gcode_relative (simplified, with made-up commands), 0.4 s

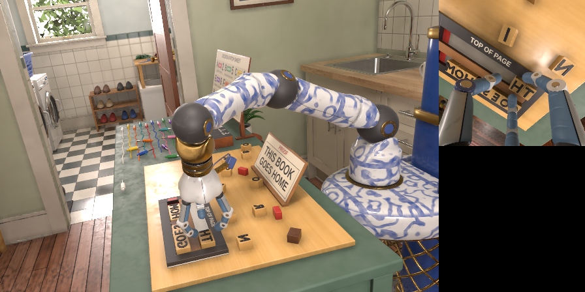R 583 193 57, -1 -23 -97, -3 97 -23, 44, tips 0 -29 147, 26 15 147, -26 16 147. Base. Camera 645 862 480, -16 -92 -35, -97 21 -11

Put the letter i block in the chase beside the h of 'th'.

G91 G1 X-39.6 Y-39.5 Z12.8 A6.0 B0.0 C4.1 S42.7
M100 (middle) 1.1 0.2 -1.0
